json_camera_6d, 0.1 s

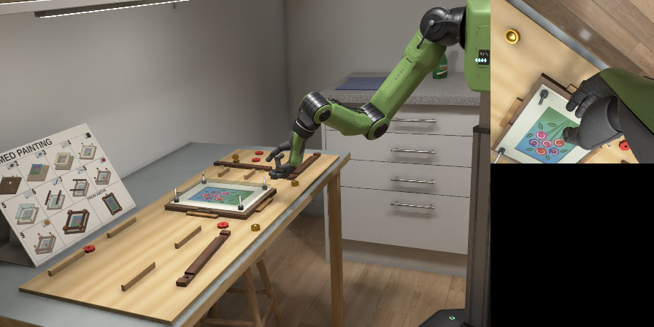R 73 -8 1694, -84 25 49, 34 93 10, 24, tips 15 43 123, 25 82 125, 7 83 127, -10 40 66. Base. Camera 648, -7 -95 -30
{"arm": {"position": [0.073, -0.008, 1.694], "rotation": [0.428, -0.250, 0.868, 0.343, 0.934, 0.100], "gripper": 0.024, "thumb": [0.015, 0.043, 0.123], "index": [0.025, 0.082, 0.125], "middle": [0.007, 0.083, 0.127], "ring": [-0.010, 0.040, 0.066]}, "base": [0.000, 0.000, 0.000]}

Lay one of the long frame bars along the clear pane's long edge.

{"arm": {"position": [0.073, -0.011, 1.694], "rotation": [0.431, -0.253, 0.866, 0.341, 0.934, 0.103], "gripper": 0.024, "thumb": [0.015, 0.043, 0.123], "index": [0.025, 0.082, 0.125], "middle": [0.007, 0.083, 0.127], "ring": [-0.010, 0.040, 0.066]}, "base": [0.000, 0.000, 0.000]}
